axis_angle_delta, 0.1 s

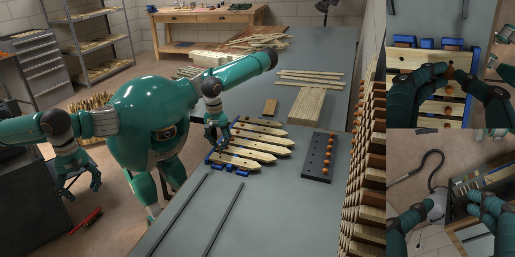R 333 -412 145, 0 0 -100, -4 100 0, 48, tips 0 -33 145, 12 32 147, -12 32 146. L 386 78 98, 6 3 -100, -91 -41 -7, 7, tips 0 13 145, 12 -12 146, -12 -11 146. Base. Camera 1058 -493 691, -71 49 -50, 61 79 -9

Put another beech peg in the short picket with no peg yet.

right position: 0.0 0.0 0.0; gripper: 4.8; thumb: 0.0 0.0 0.0; index: 0.0 -0.1 0.0; middle: 0.0 0.0 0.0
left position: 0.0 0.1 -0.5; rotation: -0.85 -0.53 0.00 1.5; gripper: 0.0; thumb: 0.0 -1.1 -0.5; index: 0.0 1.0 -0.3; middle: 0.0 0.7 -0.3
base: 0.0 0.0 0.0
